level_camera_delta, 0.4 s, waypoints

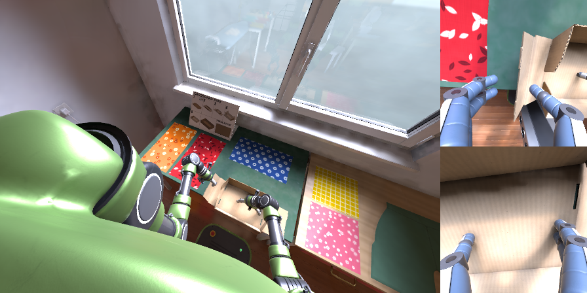R 184 994 212, 1 100 0, 89 -1 -45, 126, tips 0 -75 145, 12 74 146, -12 74 147. L -77 906 339, 7 100 -3, 89 -8 -45, 53, tips 0 35 146, 12 -34 147, -12 -34 147. Base. Camera 1010, 0 83 56, 100 0 0

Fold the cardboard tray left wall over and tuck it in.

R500507497500500501491t500503502i500497501m500496501 L458497522496500493501t500501500i500499500m500500500 B500500500
